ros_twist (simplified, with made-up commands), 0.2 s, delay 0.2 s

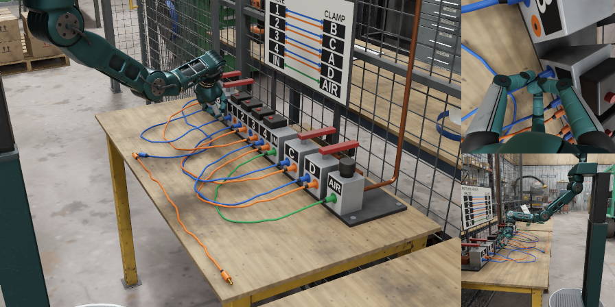R 626 269 882, 43 10 -90, 61 -76 21, 10, tips 0 -14 153, -10 -6 134, -13 7 152. Base. Camera -87 -1374 1605, 37 82 -44, 91 -42 -2

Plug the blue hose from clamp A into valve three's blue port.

twist: {linear: {x: -0.069, y: -0.002, z: 0.059}, angular: {x: 0.00, y: 0.00, z: -0.18}}
gripper: {position: 0.010}
thumb: {thumb_x: 0.000, thumb_y: 0.000, thumb_z: 0.000}
index: {index_x: 0.000, index_y: 0.000, index_z: 0.000}
middle: {middle_x: 0.000, middle_y: 0.000, middle_z: 0.000}
cmd_vel: {linear: {x: 0.000, y: 0.000}, angular: {z: 0.00}}
